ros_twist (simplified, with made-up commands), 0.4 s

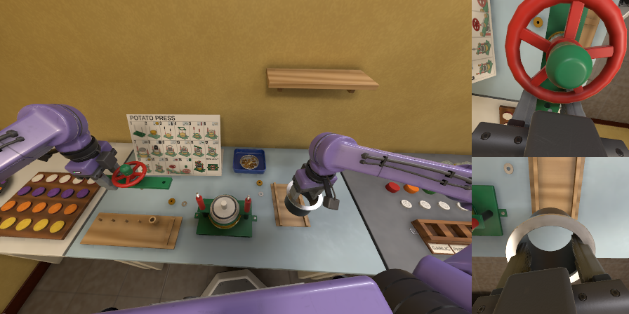R 346 -249 205, 0 -1 -100, 6 -100 1, 61. L 428 328 265, 0 0 -100, -99 15 0, 35. Base. Head -6 49. Camera 129 -8 669, 66 -7 -75, -11 -99 0

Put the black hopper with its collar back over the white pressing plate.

right_twist: {linear: {x: 0.026, y: 0.181, z: 0.131}, angular: {x: 0.00, y: 0.00, z: 0.00}}
right_gripper: {position: 0.064}
left_twist: {linear: {x: 0.000, y: 0.000, z: 0.000}, angular: {x: 0.00, y: 0.00, z: 0.00}}
left_gripper: {position: 0.000}
cmd_vel: {linear: {x: 0.000, y: 0.000}, angular: {z: 0.000}}
head: {pan: 0.00, tilt: 0.00}
